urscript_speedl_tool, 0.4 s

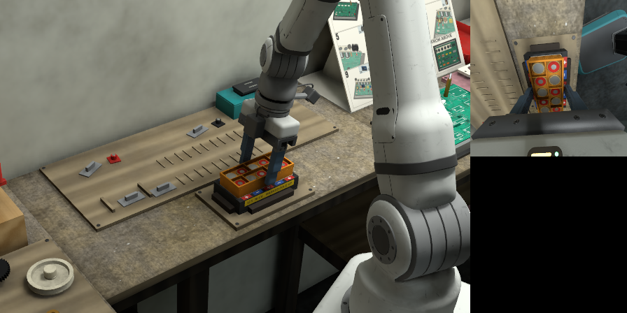R 82 793 1128, -14 98 -10, 62 0 -79, 64. Camera 848, 3 56 83, 100 -5 0

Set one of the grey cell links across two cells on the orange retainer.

speedl(in_tool([-0.002, 0.000, -0.010, 0.00, 0.00, 0.00]), a=5)
rq_move(106)
